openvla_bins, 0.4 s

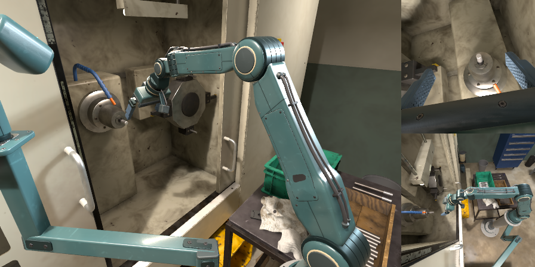R -202 -78 807, -47 50 73, -70 29 -65, 110. Camera 1418, 0 -91 -42

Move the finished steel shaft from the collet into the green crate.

108 127 132 137 118 130 255
